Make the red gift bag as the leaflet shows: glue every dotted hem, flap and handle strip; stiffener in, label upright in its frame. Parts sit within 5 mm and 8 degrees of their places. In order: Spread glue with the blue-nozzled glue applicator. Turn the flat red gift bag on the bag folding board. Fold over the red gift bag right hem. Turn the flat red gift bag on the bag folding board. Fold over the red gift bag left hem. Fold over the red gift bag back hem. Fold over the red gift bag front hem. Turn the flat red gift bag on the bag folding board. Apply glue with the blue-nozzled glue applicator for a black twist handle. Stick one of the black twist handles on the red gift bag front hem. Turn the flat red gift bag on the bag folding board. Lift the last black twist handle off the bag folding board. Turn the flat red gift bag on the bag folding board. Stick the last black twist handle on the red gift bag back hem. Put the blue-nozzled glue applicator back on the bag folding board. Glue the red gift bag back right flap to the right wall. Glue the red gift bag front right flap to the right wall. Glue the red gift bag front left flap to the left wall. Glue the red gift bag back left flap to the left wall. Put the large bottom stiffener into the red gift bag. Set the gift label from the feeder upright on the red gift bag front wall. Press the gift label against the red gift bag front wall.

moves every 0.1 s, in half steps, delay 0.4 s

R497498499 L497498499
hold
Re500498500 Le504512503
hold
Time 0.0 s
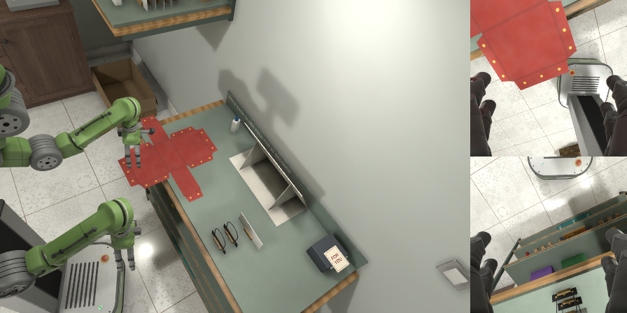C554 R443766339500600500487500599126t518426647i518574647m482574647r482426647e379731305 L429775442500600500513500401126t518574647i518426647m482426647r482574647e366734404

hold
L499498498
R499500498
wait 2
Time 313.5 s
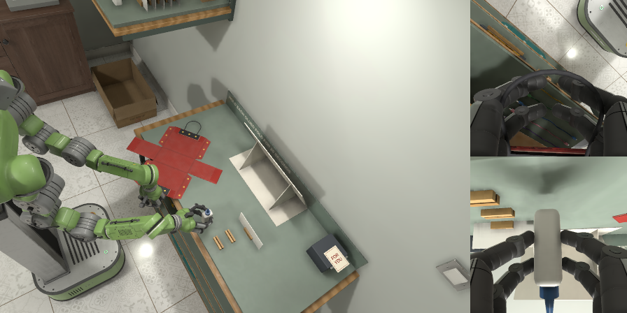C554 R509803384575552541452499588025t518479646i518519645m482521646r482480646e393805368 L448834414503600503405501532012t518518644i518490642m482490640r482512640e374777437

Li500504500
hold
Li500504499
Li500505498
hold
hold
Li500504499
hold
hold
hold
hold
hold
hold
hold
hold
hold
hold
hold
hold
hold
hold
hold
hold
hold
hold
hold
hold
Lm500508498
hold
hold
hold
Lm500509497
hold
hold
hold
hold
hold
hold
hold
hold
hold
hold
hold
hold
hold
hold
Li500503500
hold
Li500504499
hold
hold
hold
hold
hold
hold
hold
hold
hold
hold
hold
hold
hold
hold
hold
hold
hold
hold
hold
Lm500508498
hold
hold
hold
Lm500509497
hold
hold
hold
Li500505499
hold
hold
hold
hold
hold
hold
hold
hold
Li500505498
hold
hold
Li500504499
hold
hold
hold
hold
hold
hold
hold
hold
hold
hold
hold
hold
hold
hold
hold
hold
hold
Li500503500
hold
Li500504499
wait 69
Lr500490498
hold
Lr500489497
hold
hold
hold
hold
hold
hold
hold
Lm500508498
hold
hold
hold
Lm500509497
hold
hold
hold
hold
hold
hold
hold
hold
L498492501
L498486501
hold
hold
hold
L497502502i500502499m500504499r500494498
L497508502i500501500m500501500r500499500
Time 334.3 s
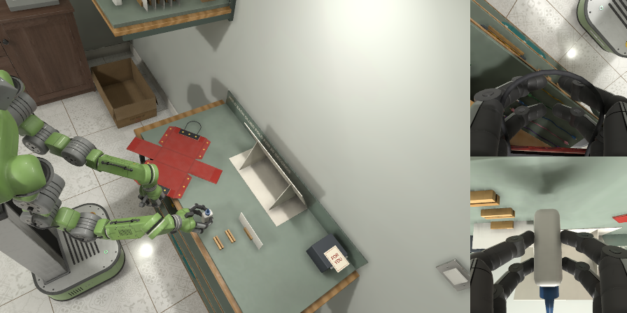C554 R509803384575552541452499588025t518479646i518519645m482521646r482480646e393805368 L449833414502600503405501532012t518518644i518490643m482490640r482513641e374776437

Lt500501500i500499500m500499500r500501500
Lt500502500i500498500m500499500r500501500
L497498499t500503500i500498500m500499500r500501500
L497498499t500503500i500497500m500498500r500501500
L496494497t500512501i500483502m500486503r500512503
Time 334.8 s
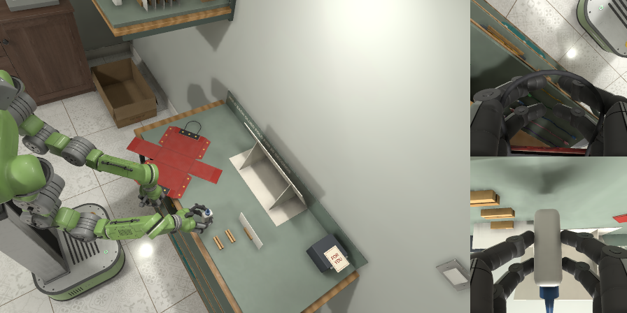C554 R509803384575552541452499588025t518479646i518519645m482521646r482480646e393805368 L448834414502600503405501532012t518518644i518490642m482489641r482514641e374777437

L496490497t500517502i500473503m500474505r500523505
L495480496t500520502i500474503m500470504r500529504
L493468492t500519501i500478501m500476502r500524502
L495456491t500519501i500481501m500481501r500519501
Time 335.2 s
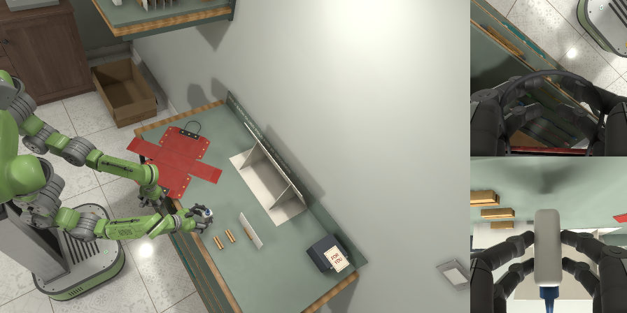C554 R509803384575552541452499588025t518479646i518519645m482521646r482480646e393805368 L448834414502600503405501532020t518522644i518486643m482486641r482517641e374777437

R495492503 L495446491t500516500i500483500m500484500r500515500
R487466514505508504500 L496434493t500509500r500509500
R480434525509518509500 L497428499499498498500i500494500m500494500
R474412535516526512500 L502428515495492491500
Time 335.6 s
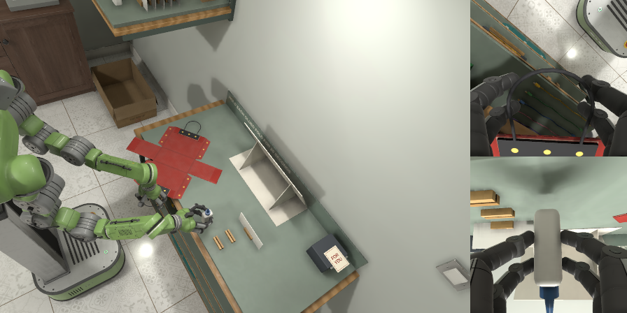C554 R509803384575552541452499588025t518479646i518519645m482521646r482480646e393805368 L448829412503600503405501532075t518547646i518456646m482454646r482547646e374775436

R469404540521532513500 L507430533490484483500e485492522
R467402543529540516500e522470520 L516432558484474475500e476506539
R466402542536548519500e530468525 L523432574476468470500e473514550
R467412539544552521500 L528440587472464470500e476524552
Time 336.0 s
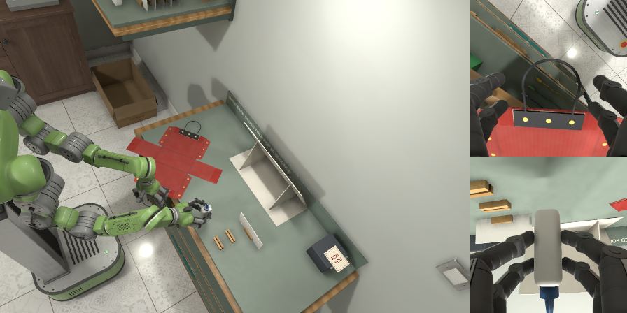C554 R506794388576554537460493592025t518479646i518519645m482520646r482480646e393803369 L448815411504600502405503531101t518558647i518442647m482441646r482558647e374767435

R469420535550552520500 L532442594469464469500e483532553
R472436532554550518500 L534448598467466470500
R473446526555548517500e520468523 L534452598468468472500
R474454523558546518500t500512495m500483494e530480520 L534452598468470475500e496510530
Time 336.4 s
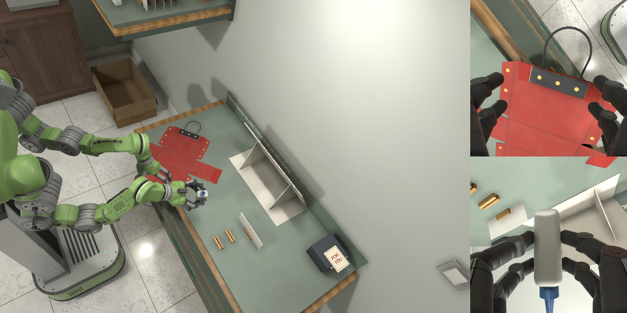C554 R499774396579556525493468595025t518479646i518519645m482520646r482480646e397796373 L453800424524597491404524509102t518559647i518441647m482441647r482558647e369768443

R475462521561542519500e529484516 L534454598469474476500e498502529
R477470517562536521500e522486506 L535450597470478478500e506496552
R478478514564532521500e510484497 L534450593471482482500
R478486510566528525500e504490491 L529454585476486486500
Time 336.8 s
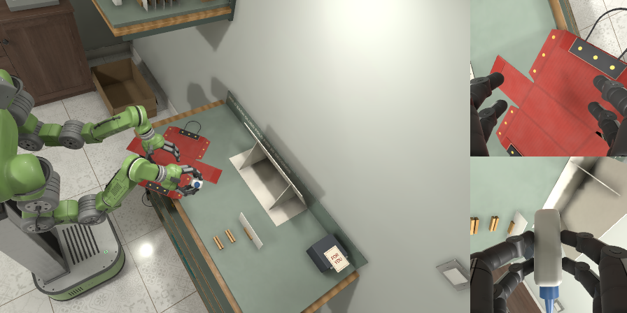C554 R494761402579559518531436570025t518479646i518519645m482520646r482480646e400786378 L461789445547585478412542477102t518559647i518441647m482441647r482558647e365774455

R477492508568524528500e505498484 L526456575483488489500
R476500506568518531500e504506479 L520464560489492492500
R478506505567514534500e496510472 L516470546492494493500
R479516503566508537500e490514469 L507482526
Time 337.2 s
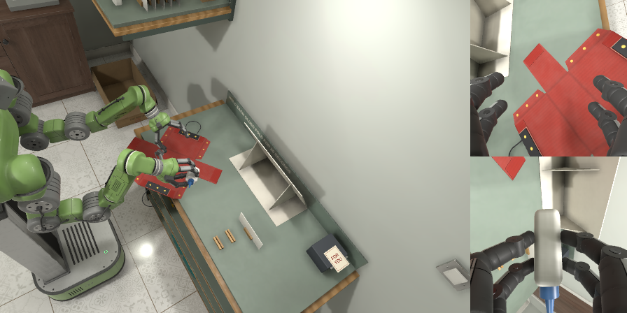C554 R489756406575561526556421525025t518479645i518519645m482521646r482480646e404784379 L470778465562572468424546455102t518559647i518441647m482441647r482558647e366773466

R478526501563500540500e486520467 L500492509
R475538500560494542500e478524469
R474548498557490541500
R475558496552486540500
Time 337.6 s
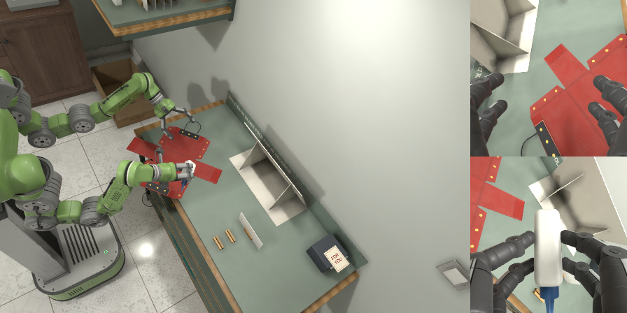C554 R485756408566559547573435479025t518479645i518519645m482521646r482480646e404784375 L475771477567566466429545447102t518559647i518441647m482441647r482558647e369768473

R475564496543486536500
R477562496531486526500
R480552497522488520500
R487532498
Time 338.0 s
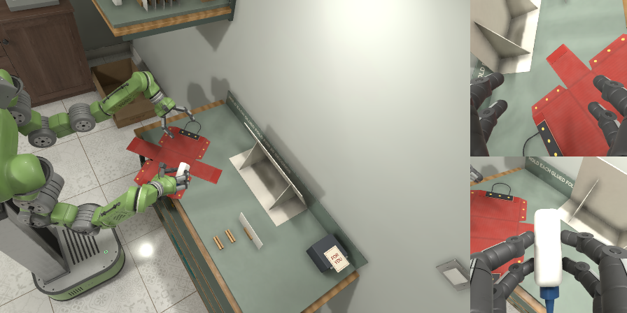C554 R479765409546549574589474462025t518479645i518519645m482521646r482480646e398789368 L475771477567566466429546447102t518559647i518441647m482441647r482558647e370768474

R495510498502498503500
hold
hold
R503518519503500498500
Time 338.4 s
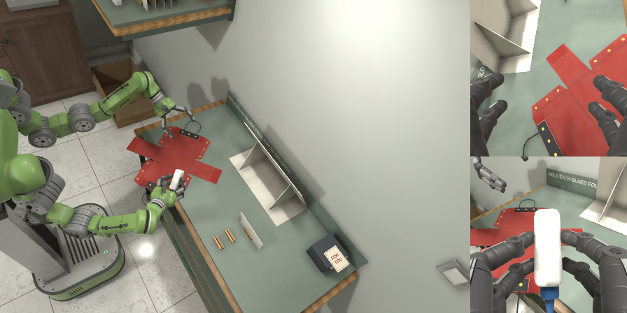C554 R475777409530539587595499468025t518479645i518520645m482521646r482480646e392794366 L475771477567566466429546447102t518559647i518441647m482441647r482558647e370768474

R510540538508500498500
R514556554513500495500
R519562563518500492500
R518568565525500491500
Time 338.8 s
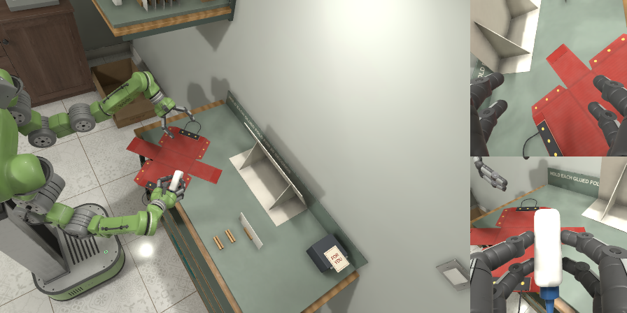C554 R475778409530539587595500468025t518479645i518520645m482521646r482480646e392794366 L475771477568566466429546447102t518559647i518441647m482441647r482558647e370768474

R518572561526502490500 L497498499
R512574546521502493500
R508570530515502494500
R503550514
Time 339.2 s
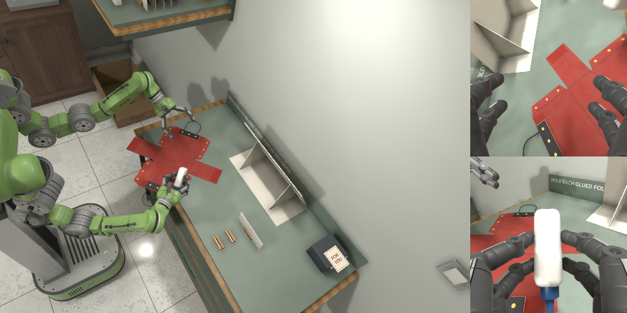C554 R479790421530527591595500469025t518479645i518520645m482521646r482480646e389801369 L475771477567566466429546447102t518559647i518441647m482441647r482558647e370768474

R498528505503500498500
R497512502
R497506499
R497492499
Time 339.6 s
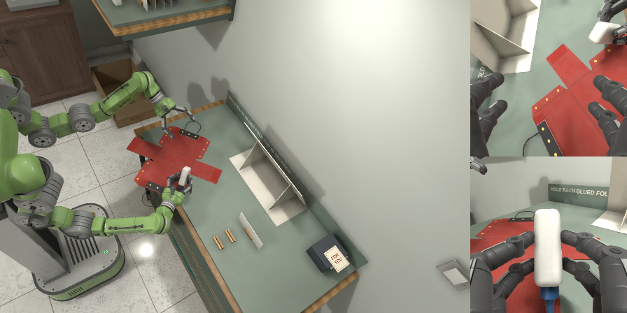C554 R482805430532513594595500468025t518479645i518520645m482521646r482480646e386807370 L475771477568566466429546447102t518559647i518441647m482441647r482558647e370768474

R499482503
R505474522
R512476542
R516490550
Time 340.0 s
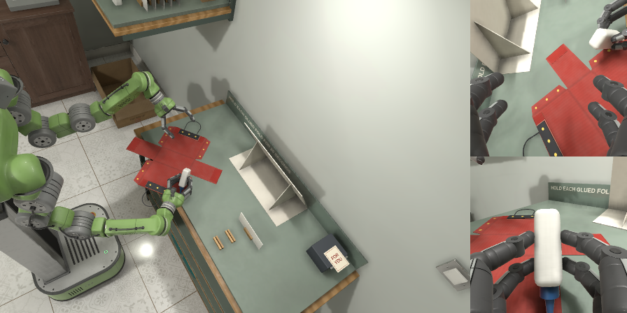C554 R482808430532512594595500468025t518479645i518520645m482521646r482480646e385809370 L475771477568566466429546447102t518559647i518441647m482441647r482558647e370768474

R516510549t500511497
R508518530
R500518509
R497512499
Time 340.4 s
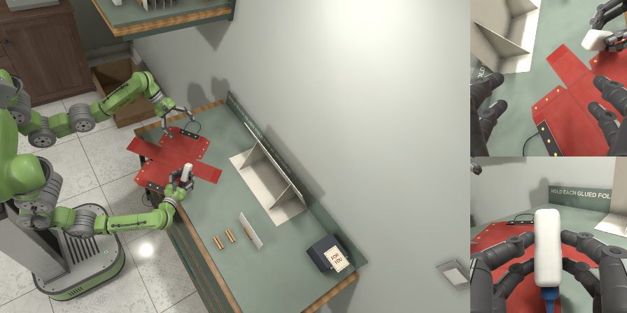C554 R484804436532512594595500468025t518479645i518520645m482521646r482480646e387808371 L475771477568566466429546447102t518559647i518441647m482441647r482558647e370768474

R497506499
R497494499
R499482503
R505474522
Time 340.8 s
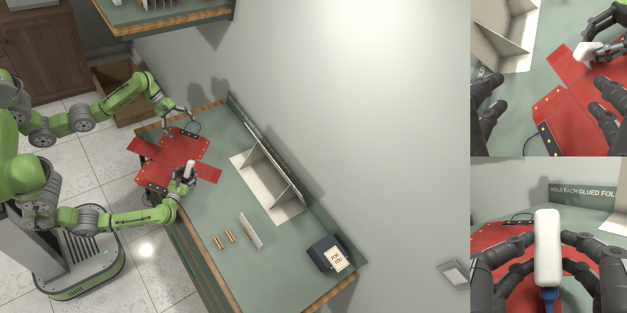C554 R486807441532512594595500468025t518479646i518520645m482521646r482480646e390808373 L475771477567566466429546447102t518559647i518441647m482441647r482558647e370768474

R512476542
R515492551
R516508549
R509516529
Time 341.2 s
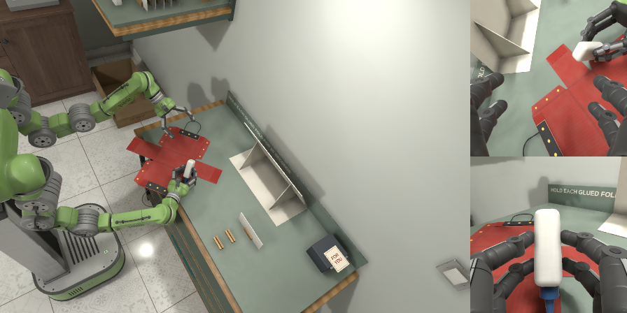C554 R486806442532512594595500468025t518479646i518520645m482521646r482480646e390808373 L475771477567566466429546447102t518559647i518441647m482441647r482558647e370768474

R500518509
R496512500
R497506499
R497494499
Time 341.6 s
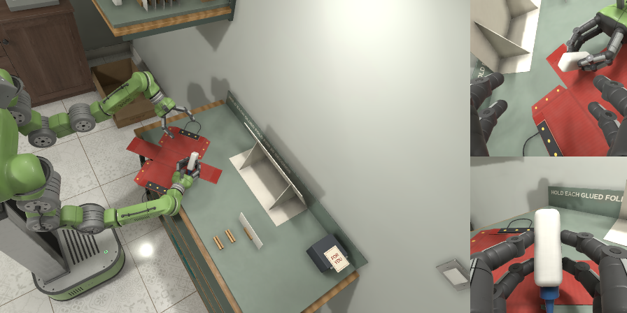C554 R490805452531512594595500468025t518479646i518520645m482521646r482480646e395807375 L475771477568566466429546447102t518559647i518441647m482441647r482558647e370768474

R500482504
R509474534
R522474564
R526474579
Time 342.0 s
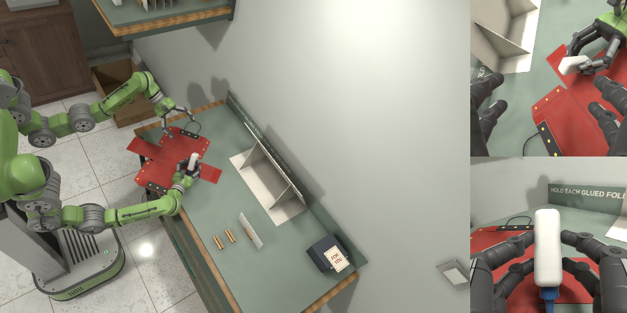C554 R490808453532512594595500468025t518479646i518520645m482521646r482480646e395807376 L475771477568566466429546447102t518559647i518441647m482441647r482558647e370768474

R526480579
R525492578
R526506579
R526516579
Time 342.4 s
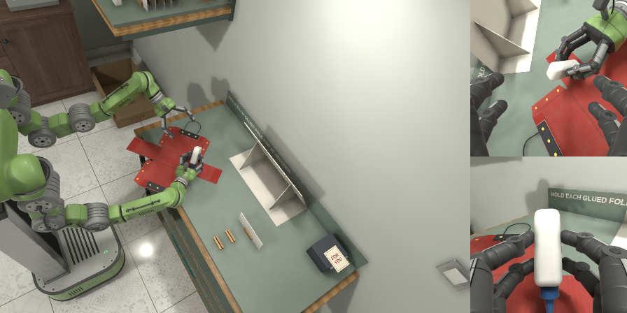C554 R493803462532512594595500468025t518479646i518520645m482521646r482480646e399805378 L475771477568566466429546447102t518559647i518441647m482441647r482558647e370768474

R525520573
R514520545
R503518514
R497512499
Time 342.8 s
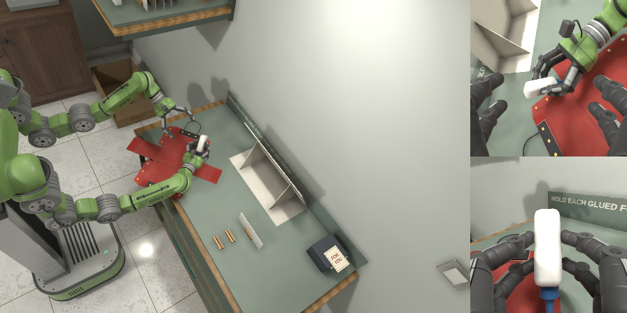C554 R499803479531512594595500468025t518479646i518520645m482521646r482480646e408801386 L475771477568566466429546447102t518559647i518441647m482441647r482558647e370768474

R496506497
hold
R498500501
R498490501
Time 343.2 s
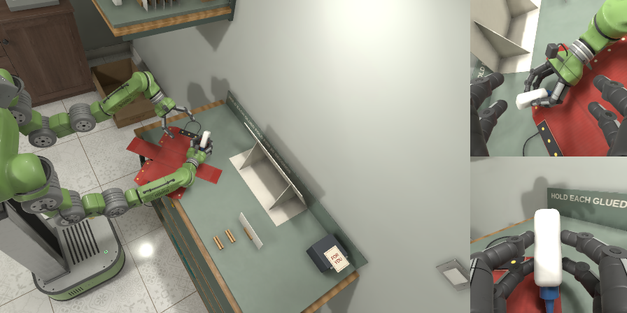C554 R502807487532512594595500468025t518479646i518520645m482521646r482480646e414799392 L475771477567566466429546446102t518559647i518441647m482441647r482558647e370768474

R497482499
R497484499
hold
hold
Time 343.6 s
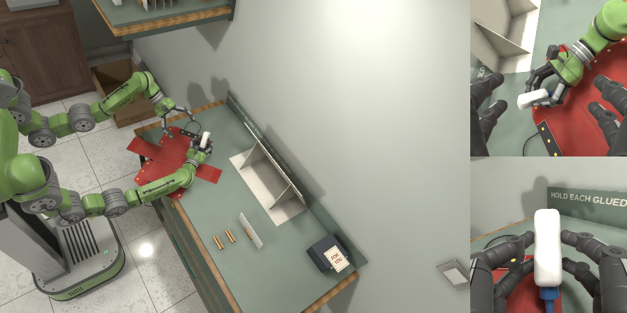C554 R502808487532512594595500468025t518479646i518520645m482521646r482480646e414800392 L475771477568566466429546447102t518559647i518441647m482441647r482558647e370768474

hold
R507486521
R514480542
R517490552
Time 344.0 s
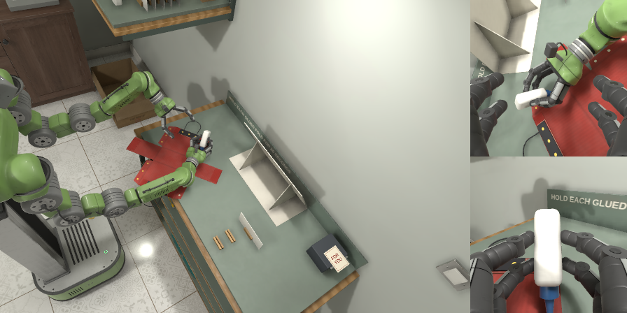C554 R502806487532512594595500468025t518479646i518520645m482521646r482480646e414799392 L475771477568566466429546447102t518559647i518441647m482441647r482558647e370768474

R515510547
R507516528
R500518509
R497512499
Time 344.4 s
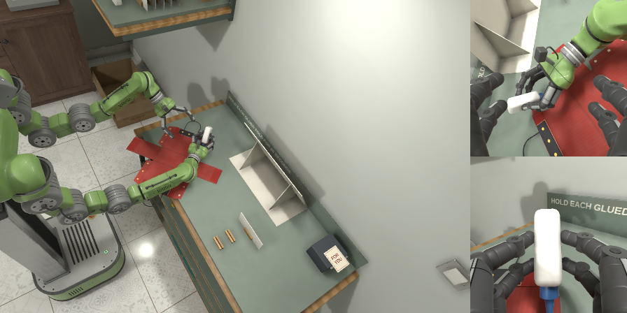C554 R505804493532512594595500468025t518479646i518520645m482521646r482480646e416797395 L475771477568566466429546447102t518559647i518441647m482441647r482558647e370768474

R496504497
R497492499
R499482503
R505474522
